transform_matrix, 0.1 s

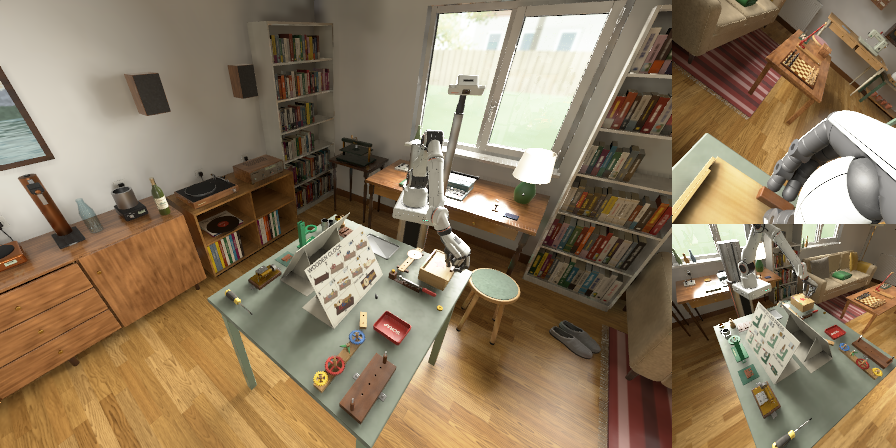R 568 297 94, 2 -3 -100, 28 96 -2, 18, tips 21 47 177, 34 86 179, 9 87 178, -14 60 80, -32 59 72. Base. Camera 1767 191 1064, -76 -34 -56, -40 92 -1
matrix: -0.960 0.280 0.022 0.568 0.280 0.960 -0.026 0.297 -0.028 -0.019 -0.999 0.094; gripper: 0.018; thumb: 0.021 0.047 0.177; index: 0.034 0.086 0.179; middle: 0.009 0.087 0.178; ring: -0.014 0.060 0.080; little: -0.032 0.059 0.072
base: 0.000 0.000 0.000

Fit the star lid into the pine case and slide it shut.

matrix: -0.960 0.280 0.018 0.566 0.279 0.960 -0.030 0.290 -0.026 -0.024 -0.999 0.094; thumb: 0.022 0.047 0.177; ring: -0.014 0.061 0.079; little: -0.031 0.059 0.072
